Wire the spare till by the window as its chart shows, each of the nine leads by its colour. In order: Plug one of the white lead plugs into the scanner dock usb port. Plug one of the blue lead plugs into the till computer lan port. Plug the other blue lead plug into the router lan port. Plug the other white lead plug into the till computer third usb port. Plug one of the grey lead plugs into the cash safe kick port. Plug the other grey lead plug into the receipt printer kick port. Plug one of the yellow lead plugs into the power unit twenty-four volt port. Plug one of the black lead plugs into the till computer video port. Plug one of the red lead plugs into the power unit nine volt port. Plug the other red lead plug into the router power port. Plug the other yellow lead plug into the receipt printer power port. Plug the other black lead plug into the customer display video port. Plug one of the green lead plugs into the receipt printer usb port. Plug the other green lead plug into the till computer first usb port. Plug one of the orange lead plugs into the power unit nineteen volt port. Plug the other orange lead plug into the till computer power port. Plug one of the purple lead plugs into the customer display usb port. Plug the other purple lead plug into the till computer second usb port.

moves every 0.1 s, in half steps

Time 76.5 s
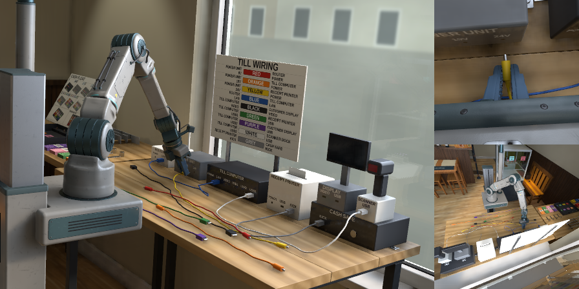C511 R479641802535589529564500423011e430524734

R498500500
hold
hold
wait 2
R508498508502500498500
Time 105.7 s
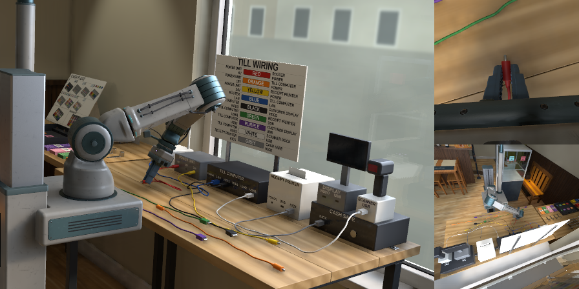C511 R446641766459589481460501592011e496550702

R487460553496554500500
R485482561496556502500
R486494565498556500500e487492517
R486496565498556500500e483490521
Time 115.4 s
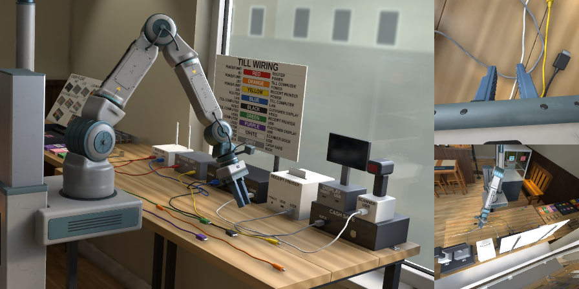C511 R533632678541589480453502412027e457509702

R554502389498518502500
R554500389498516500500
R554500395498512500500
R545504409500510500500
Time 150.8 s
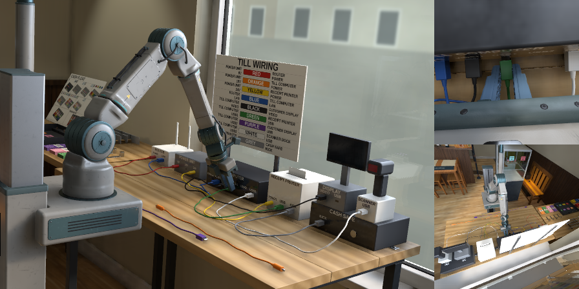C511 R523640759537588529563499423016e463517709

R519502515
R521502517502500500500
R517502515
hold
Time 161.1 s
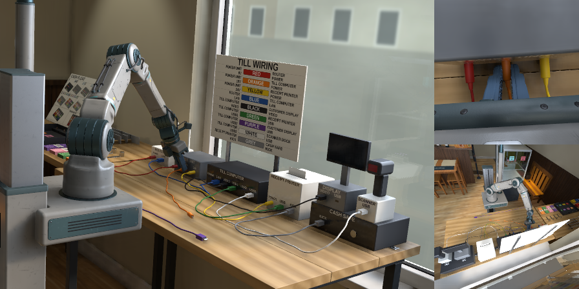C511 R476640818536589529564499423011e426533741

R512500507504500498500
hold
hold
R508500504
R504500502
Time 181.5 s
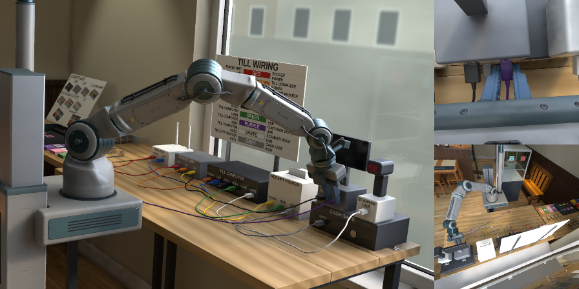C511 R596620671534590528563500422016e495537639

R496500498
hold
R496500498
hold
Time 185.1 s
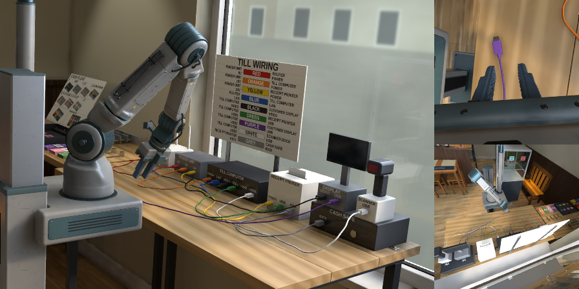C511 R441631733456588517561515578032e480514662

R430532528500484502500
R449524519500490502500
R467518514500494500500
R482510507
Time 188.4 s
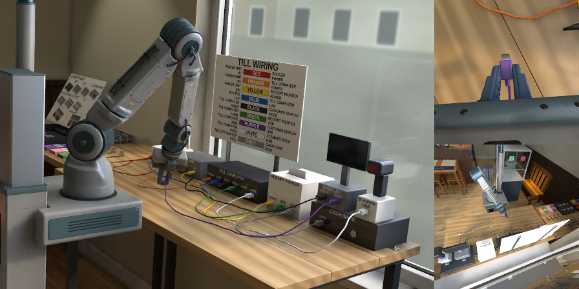C511 R466635739483589543597506524016e476511664

R599498510500556496500
R601498508500556496500
R599500506498554496500
R600500504498554496500
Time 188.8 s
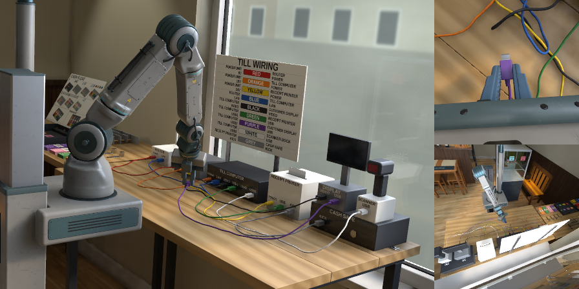C511 R488635741504589545598504483016e473509669

R598498504498556496500
R598498502498556496500
R598500504498554496500
R596504504496554496500
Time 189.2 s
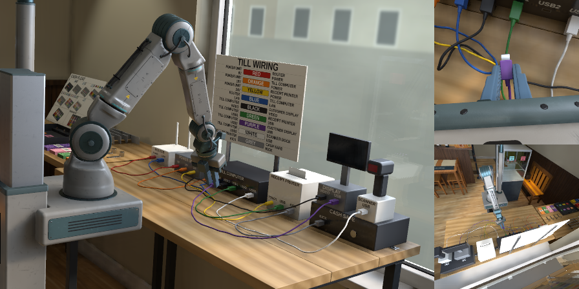C511 R509634743523589539583502445016e469508681

R581514507496546496500
R561524513498534496500
R541532514498522498500
R525530513498512500500
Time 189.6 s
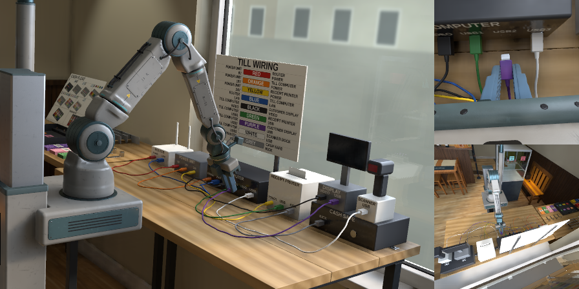C511 R524638745534589530565500424016e467513697

R508518508500506500500
hold
hold
R500500500
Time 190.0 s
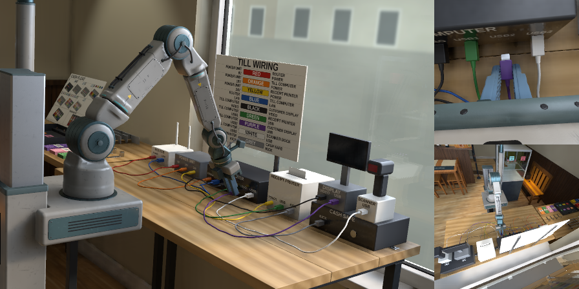C511 R525641746535589529563500422016e468515699

R502500502
R508498508500500498500
R515498513502500498500
R515498513502500498500
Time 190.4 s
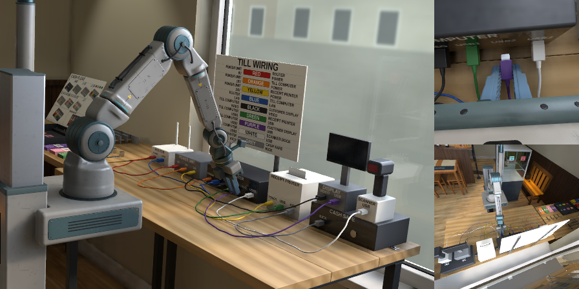C511 R527640748536589529563500423016e469515700

R513498509
R508500508
R508502506
R508502506
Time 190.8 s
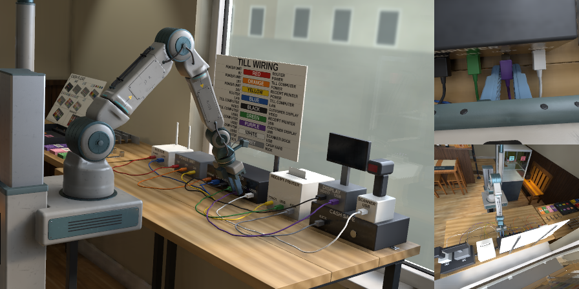C511 R529641749536589529563500423016e469517701

R508502506
R510502507
R513502509
R519502515
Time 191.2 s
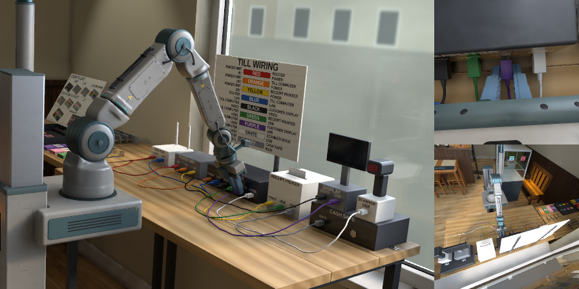C511 R529640750535589529563500423016e470517702

R525502519
R523502517
hold
hold
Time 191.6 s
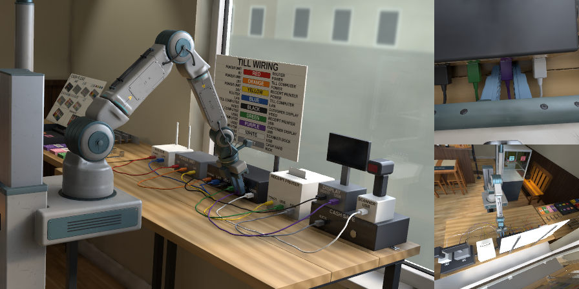C511 R531641751534590528563500422016e470518703

R510500507
R506500504
R500500500
R498500496
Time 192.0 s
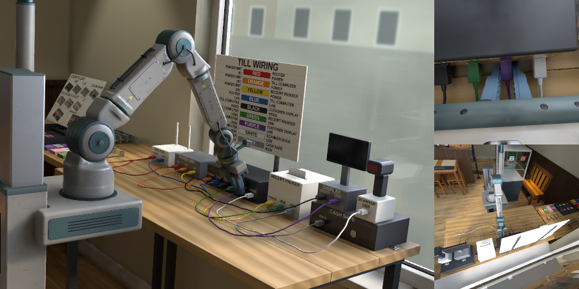C511 R531641751535589529563500422016e470518703

R496500496
hold
hold
R496500496500500500513
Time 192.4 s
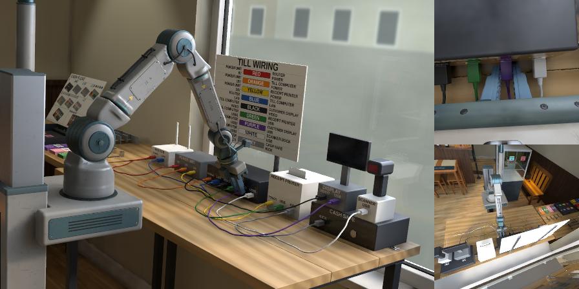C511 R531641751536588530563500423016e470518702

hold
hold
hold
R498490498
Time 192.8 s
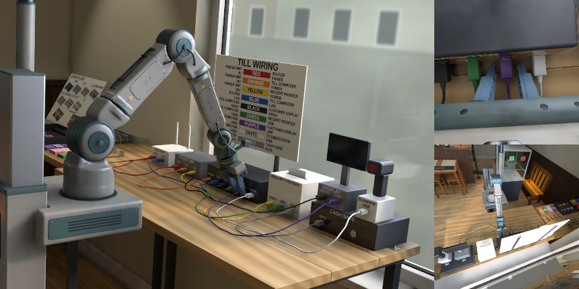C511 R530641750536588530563500423029e470517702

R492470492
R473446482498492502500
R446426467496482504500
R427416458496476504500
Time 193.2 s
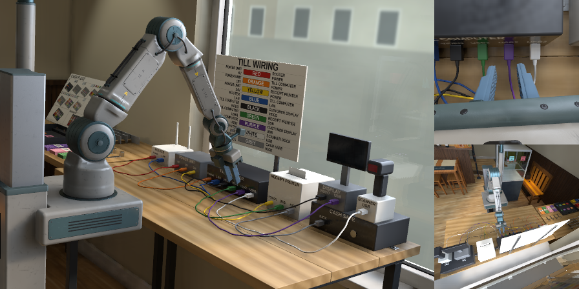C511 R522628745532589531570500428029e463509695

R417416453496472504500
R413422451496470504500
R411430447496468504500
R415440451496470504500
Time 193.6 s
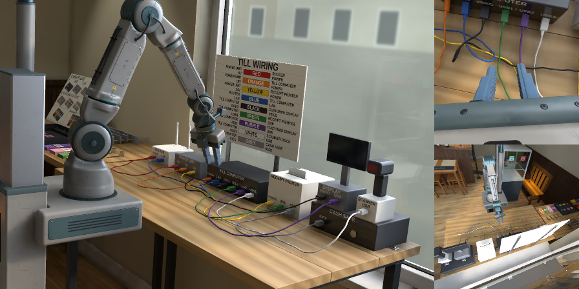C511 R503612734523591535584500445029e447496676

R427454458496474504500
R444468469496480502500
R461476478496486502500
R475484487498492502500
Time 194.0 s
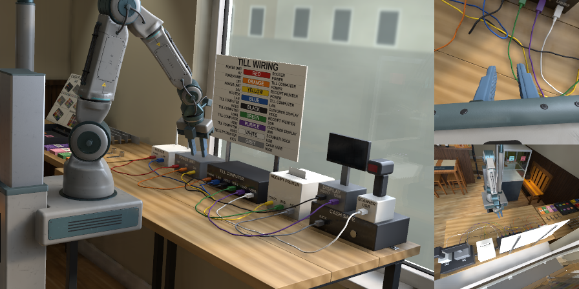C511 R492605728517592535590499457029e432492669

R490494495500496502500
R498500498
hold
hold
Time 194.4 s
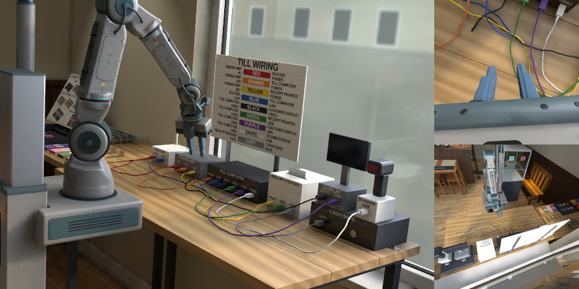C511 R491605728516592536591500458029e430491668

hold
hold
hold
hold
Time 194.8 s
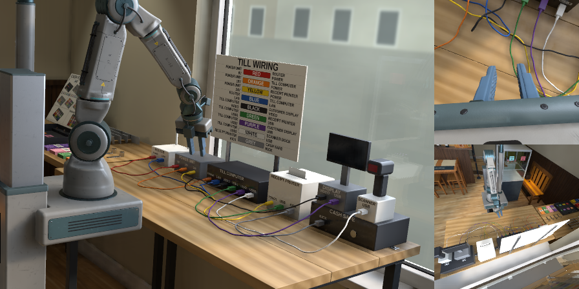C511 R491605728516592536591500458029e430491668

hold
hold
hold
hold
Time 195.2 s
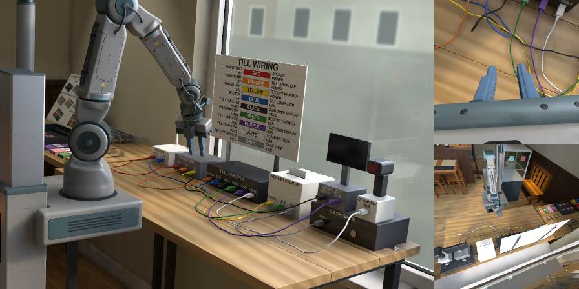C511 R491605728516592536591500458029e430491668

done
